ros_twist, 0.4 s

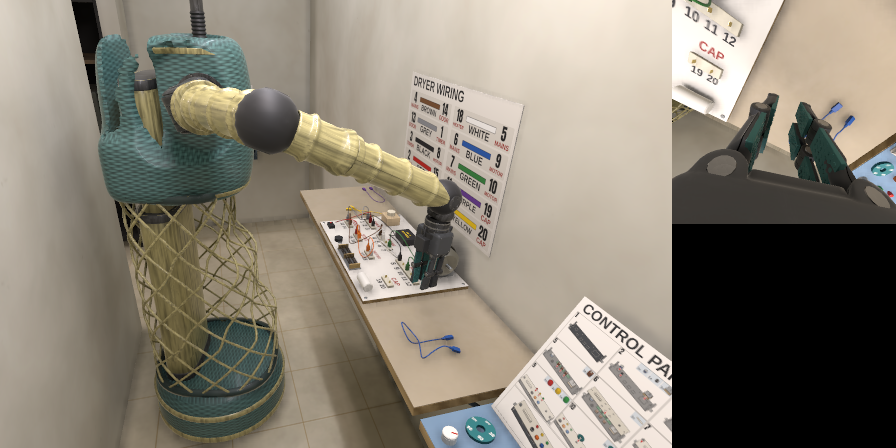R 713 -494 970, -8 -3 -100, 51 -86 -1, 26. Base. Camera 442 -1426 1589, 3 89 -45, 100 -2 3

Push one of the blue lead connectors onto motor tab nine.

twist: {linear: {x: 0.072, y: -0.220, z: -0.081}, angular: {x: 0.02, y: -0.03, z: -0.64}}
gripper: {position: 0.026}
cmd_vel: {linear: {x: 0.000, y: 0.000}, angular: {z: 0.000}}
